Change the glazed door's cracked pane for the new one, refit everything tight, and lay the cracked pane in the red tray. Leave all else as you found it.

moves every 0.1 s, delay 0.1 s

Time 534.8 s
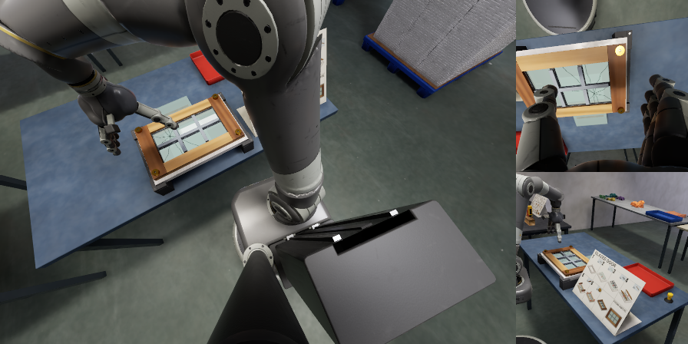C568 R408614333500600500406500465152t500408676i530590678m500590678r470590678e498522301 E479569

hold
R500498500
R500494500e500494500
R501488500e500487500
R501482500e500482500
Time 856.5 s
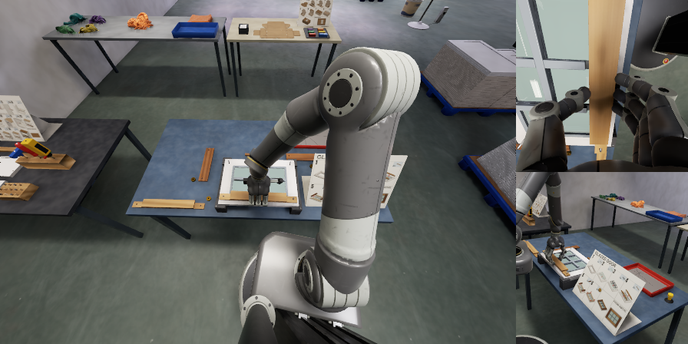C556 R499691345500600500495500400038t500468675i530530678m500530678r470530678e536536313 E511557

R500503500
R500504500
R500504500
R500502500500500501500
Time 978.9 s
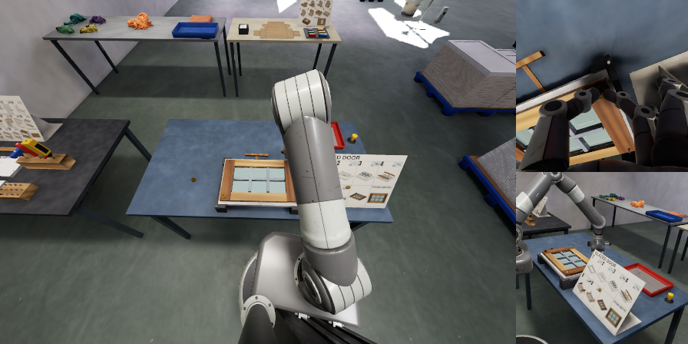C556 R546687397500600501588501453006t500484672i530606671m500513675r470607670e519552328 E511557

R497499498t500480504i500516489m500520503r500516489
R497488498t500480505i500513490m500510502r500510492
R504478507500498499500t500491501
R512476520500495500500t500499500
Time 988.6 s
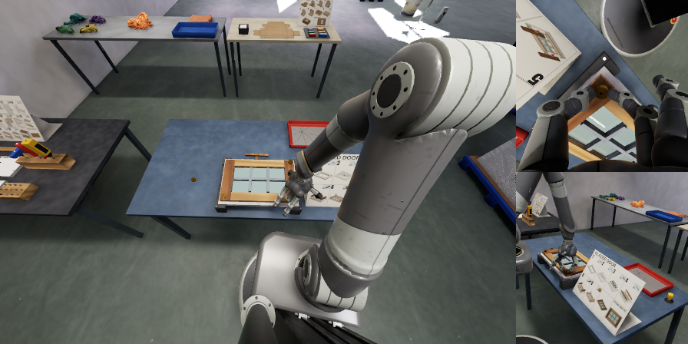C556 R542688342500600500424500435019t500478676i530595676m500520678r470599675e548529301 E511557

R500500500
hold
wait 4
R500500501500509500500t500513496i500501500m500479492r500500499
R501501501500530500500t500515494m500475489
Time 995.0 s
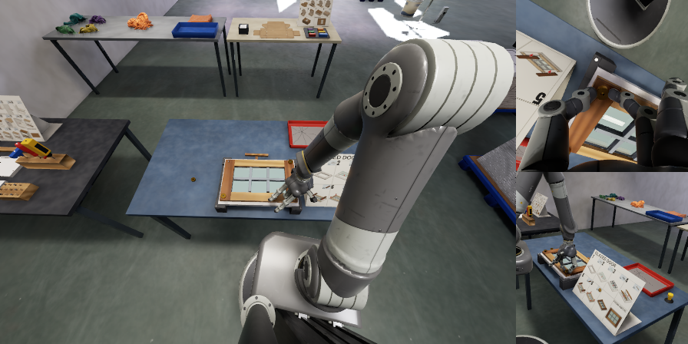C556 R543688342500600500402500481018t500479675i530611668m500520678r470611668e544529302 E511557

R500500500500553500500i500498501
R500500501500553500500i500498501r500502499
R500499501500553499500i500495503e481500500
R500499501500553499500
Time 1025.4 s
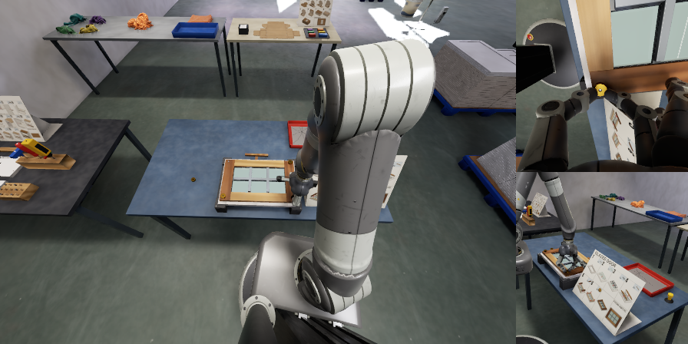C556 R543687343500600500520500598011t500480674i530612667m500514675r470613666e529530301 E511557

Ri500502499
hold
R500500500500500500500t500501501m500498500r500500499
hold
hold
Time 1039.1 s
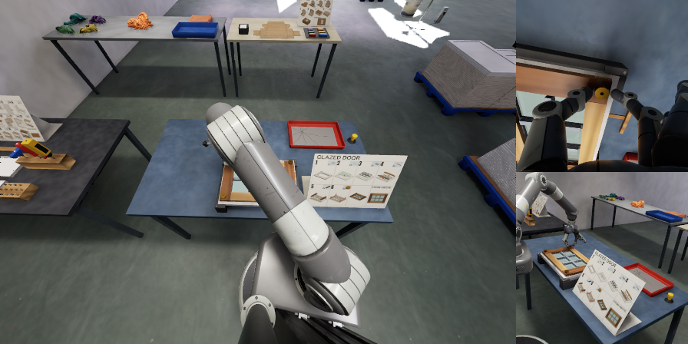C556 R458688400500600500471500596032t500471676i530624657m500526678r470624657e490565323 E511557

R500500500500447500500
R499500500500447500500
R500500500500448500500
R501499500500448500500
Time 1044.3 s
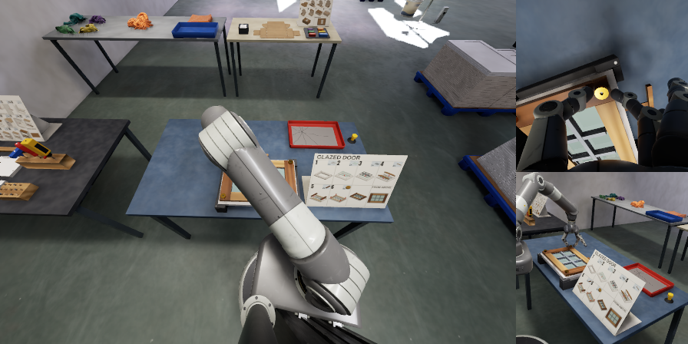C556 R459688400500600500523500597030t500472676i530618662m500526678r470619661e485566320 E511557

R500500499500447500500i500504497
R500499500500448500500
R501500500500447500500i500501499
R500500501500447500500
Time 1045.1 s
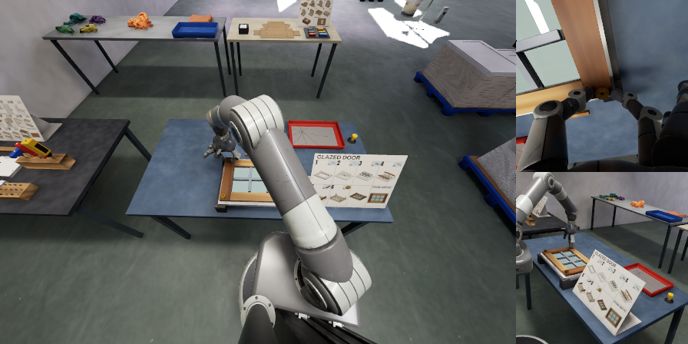C556 R459688400500600500401500513031t500472676i530624657m500526678r470624657e500563329 E511557

R499501499500447500500
R501500500500447500500t500502500m500499500
R501500500500448500500t500505500m500491500
R500500500500448500500
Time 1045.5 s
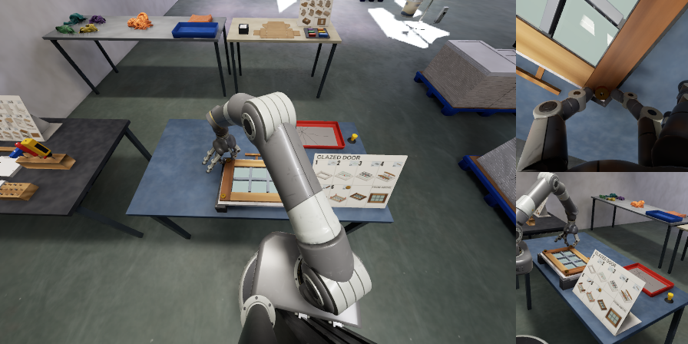C556 R459688400500600500424500435029t500473676i530624657m500525678r470624657e506564333 E511557

R500500500500464500500t500505500m500496500
R501499501500486500500t500501500
Rt500506498i500498502m500489496r500497502
R500500500t500512496i500495504m500479492r500493506
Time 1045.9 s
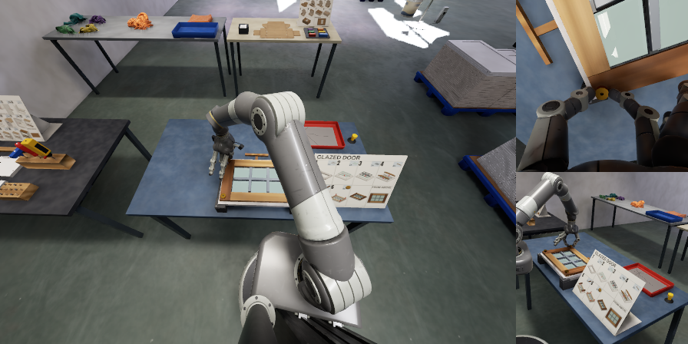C556 R459688400500600500459500409022t500476676i530624657m500522678r470624657e509565334 E511557

R500500500500502500500t500516494i500493506m500474489r500492506
R501500500500517500500i500492506r500492506
R501500500500539500500t500516494i500492506m500475489r500492506e487498493
R500499500500551500500t500515494i500492506r500492505
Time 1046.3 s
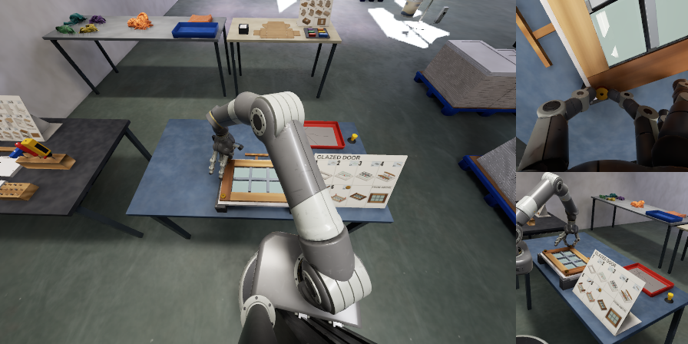C556 R458688400500600500441500419018t500478675i530617663m500520678r470615664e506564333 E511557

R500499500500553500500i500492505r500492505
R501500500500553500500i500492505r500492505
R501500500500553500500i500492505r500492505
R501500500500553500500i500492504r500492504
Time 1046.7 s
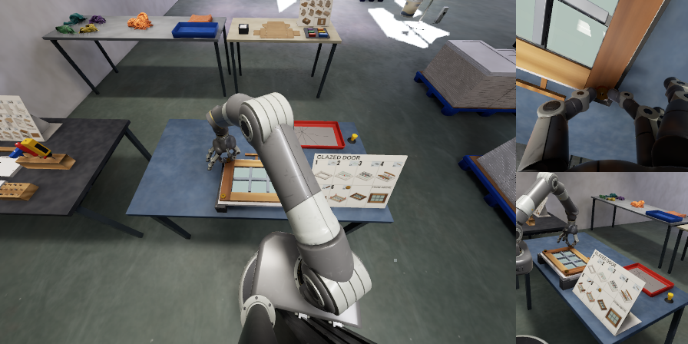C556 R458688400500600500401500489018t500478675i530607669m500520678r470606670e500564329 E511557

R501500500500553500500i500492504m500474489r500492504e483501490
R501500500500553500500i500493504r500493504
R501500500500553500500
R501500500500553500500i500496503
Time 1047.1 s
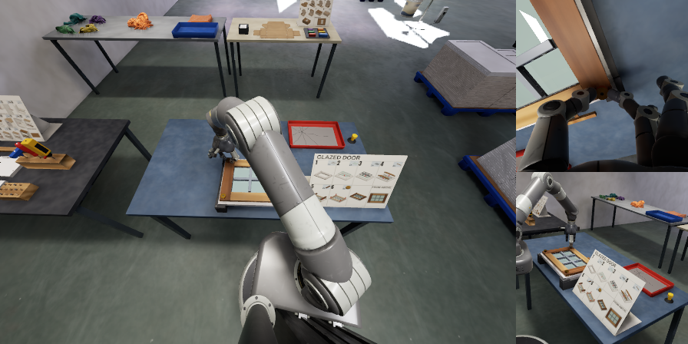C556 R458688400500600500425500566018t500478675i530598674m500520678r470597675e493564325 E511557

R501500500500553500500
R501500500500553500500
R501500500500553500500e482506489
R501500500500553500500
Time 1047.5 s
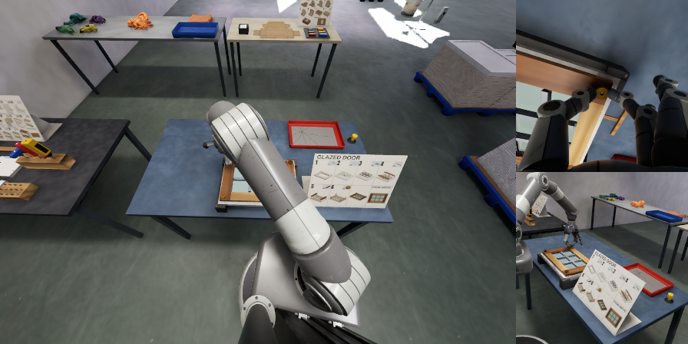C556 R458688400500600500498500600018t500478675i530595676m500519678r470595677e486567321 E511557

R501500499500553500500
R501500499500553500500
R501500499500553500500
R501500499500553500500e482511489
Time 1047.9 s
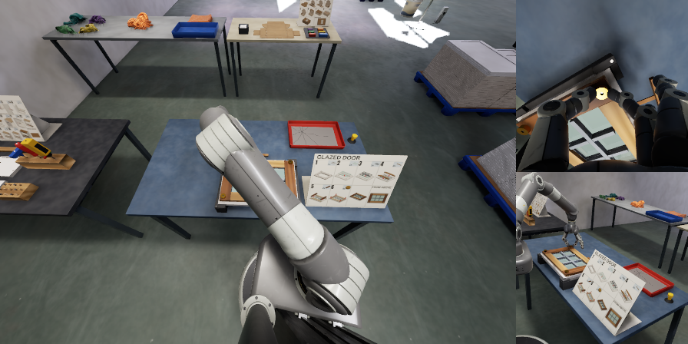C556 R458688400500600500573500568018t500478675i530595677m500519678r470595677e479570316 E511557

R501500499500553500500
R501500499500553499500
R501500499500553499500t500514495m500477491
R501500499500553500500t500506498m500490496
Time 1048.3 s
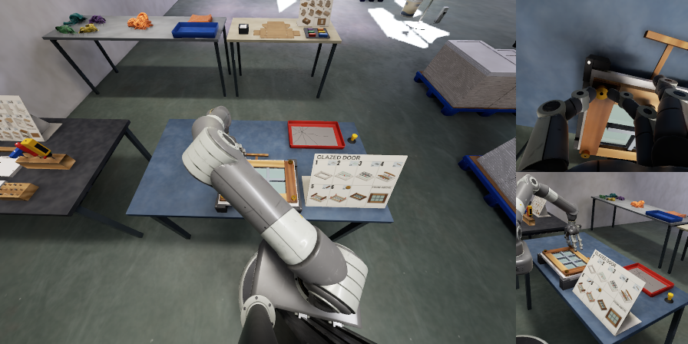C556 R459688400500600500600500492018t500478675i530595677m500519678r470595677e471576312 E511557

R500500499500552500500t500499500m500501500
R500500500500520500500t500499500m500502500
R500500500500475500500t500498500m500503500e505495504
R501500500500452500500t500496500m500503500
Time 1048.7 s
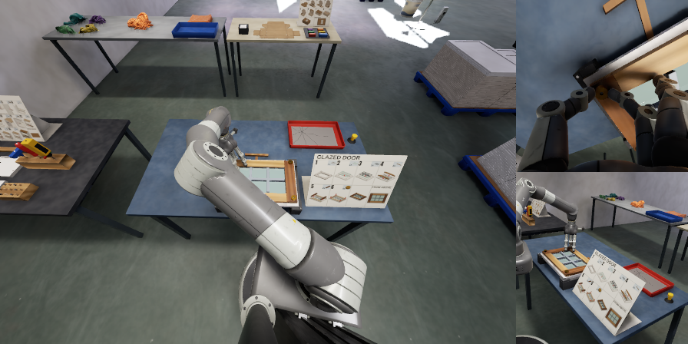C556 R459688400500600500586500449022t500476676i530595677m500521678r470595677e469578311 E511557

R500500499500446500500m500503500
R500500499500446500500
R500499500500447500500i500507496m500502500r500507497
R500499500500447500500i500517491r500517491
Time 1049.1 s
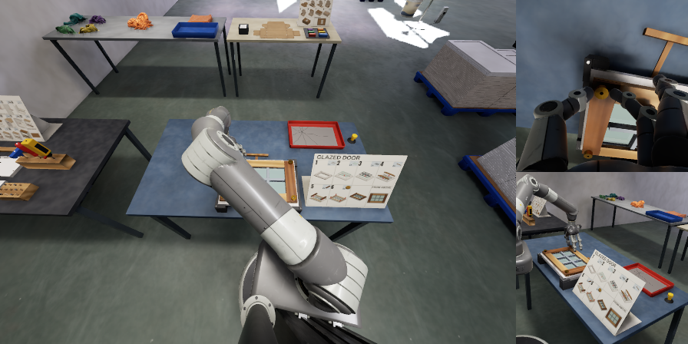C556 R459689400500600500596500529029t500473676i530595677m500524678r470595676e476571315 E511557

R500499500500447500500i500521487r500521487
R500499500500447500500i500519487m500501500r500518487e515492509
R501500500500447500500i500511491r500511491
R500500500500447500500t500499500i500509492r500509493
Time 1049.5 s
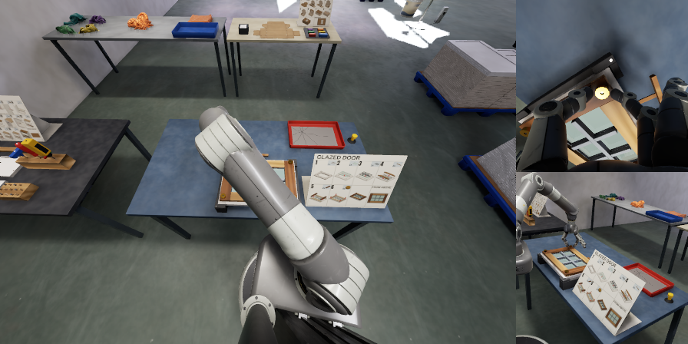C556 R458688400500600500542500591030t500472676i530616665m500526678r470617663e483567319 E511557

R500500500499447500500i500508493r500506495
R500499500499447500500i500505496
R501499500500447501500i500503497e514495509
R501500499500447501500i500503497r500504496
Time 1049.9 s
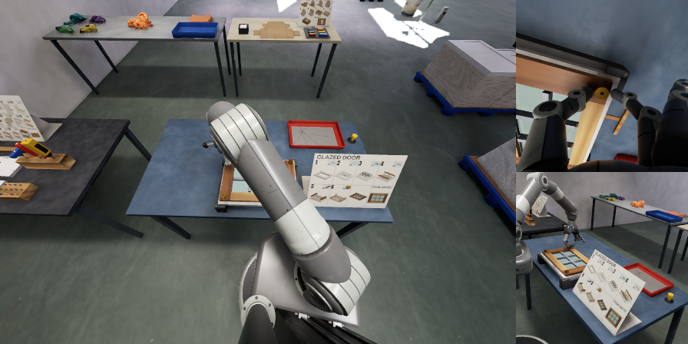C556 R458688400500600500461500592031t500472676i530622659m500526678r470621660e491565323 E511557

R500500499500448500500r500505496
R500500501500448500500
R500500501500447500500
R501500500500447500500r500501499
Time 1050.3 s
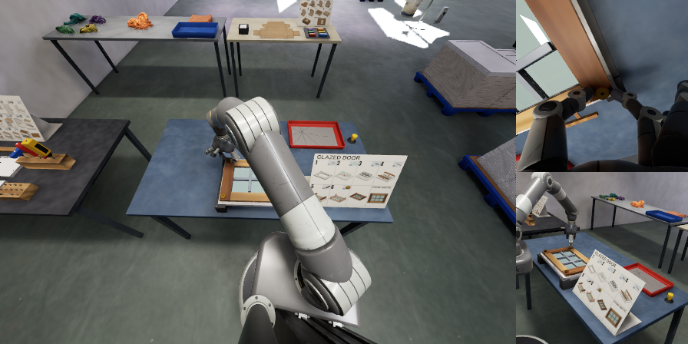C556 R458688400500600500406500534031t500472676i530624657m500526678r470624658e498564328 E511557

R501499500500447500500
R500500500500447500500
R500500500500447500500t500502500m500498500
R500500500500447500500t500505500m500494500e512501507
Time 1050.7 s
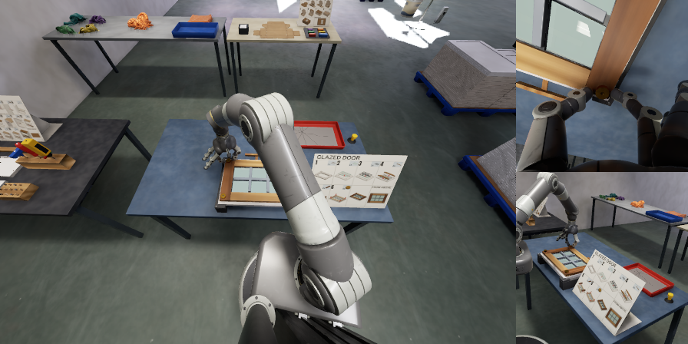C556 R458688400500600500412500452031t500472676i530624657m500526678r470625657e505564332 E511557

R500500500500448500500
R500500499500464500500t500505500m500494500
R501500500500486500500t500505500m500499500
Rt500501500m500496499
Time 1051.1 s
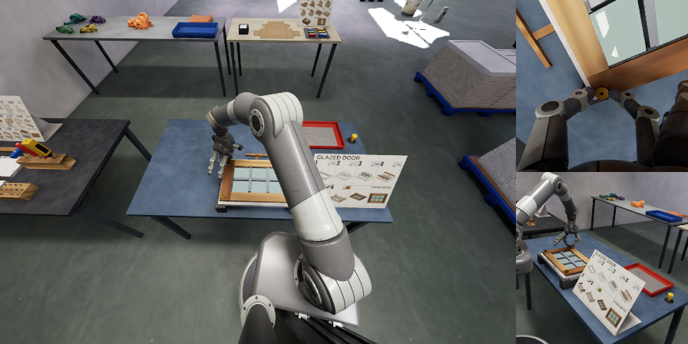C556 R458688400500600500458500409022t500476676i530624657m500522679r470625657e509565334 E511557

Rt500507498i500496504m500486495r500497503
Rt500512495i500493506m500477490r500493506
Rt500515493i500493506m500474488r500493506
R500500500500507500500t500515494i500492506m500475489r500492506
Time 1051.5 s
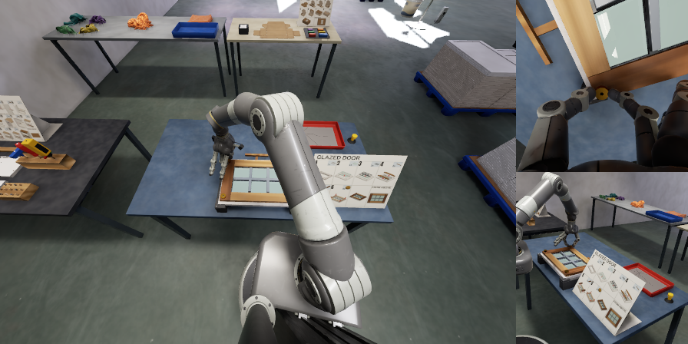C556 R459689400500600500458500409019t500478676i530620661m500520678r470620661e509565334 E511557

R500499500500528500500t500515494i500492506m500474489r500492506
R500499500500546500500i500492506r500492506
R501499500500553500500i500492505r500492505
R501499500500553500500i500492505r500492505
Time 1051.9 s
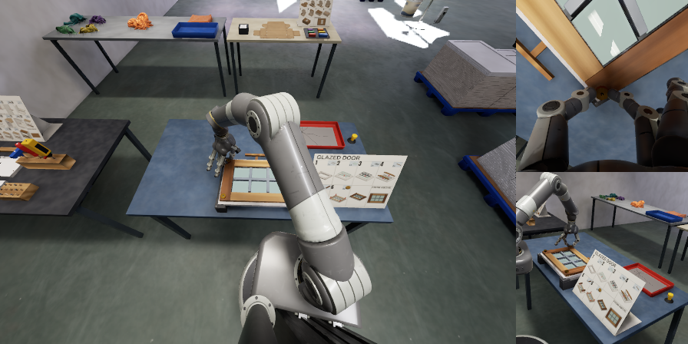C556 R458689400500600500420500441018t500478675i530611668m500519678r470611668e504564332 E511557

R501499500500553500500i500493504r500493504e484499489
R501499500500554500500i500492504r500493504
R501499500500554500500
R501500500500553500500i500494503r500495502
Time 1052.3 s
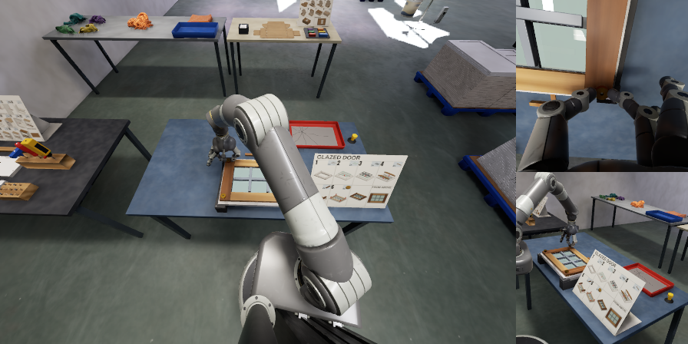C556 R458688400500600500402500520018t500478675i530601673m500520678r470602673e497564328 E511557

R501500500500553500500i500494502r500496502
R501499500500553500500
R501499500500553500500i500497501r500496502e482503489
R502500500500553500500
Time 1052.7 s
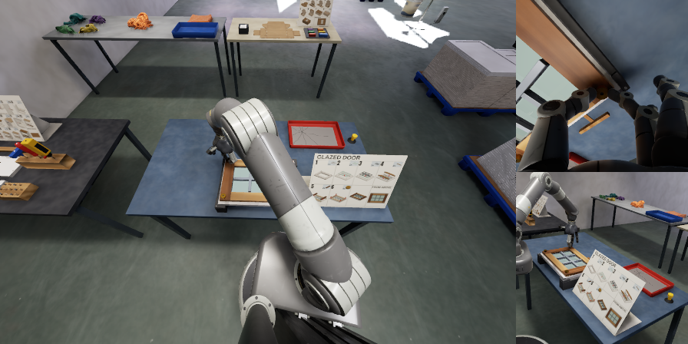C556 R458688400500600500449500586018t500478675i530594676m500520678r470598675e490565323 E511557

R501500500500553500500
R501500499500553500500
R502500499500553500500
R501500499500553500500
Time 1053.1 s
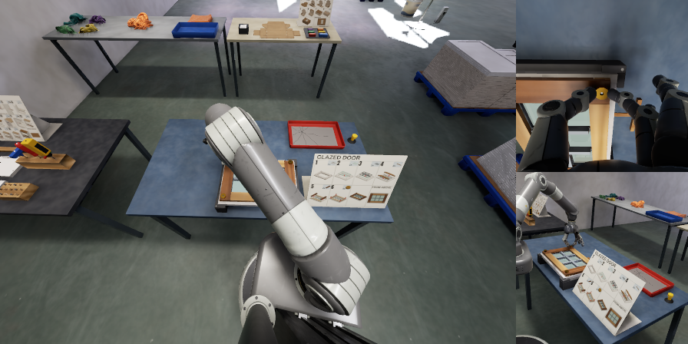C556 R458688400499600500529500596018t500478675i530594676m500519678r470595676e483567319 E511557

R501500499500553499500
R501500499500553499500e481511489
R501500499500553500500
R501500499500553500500
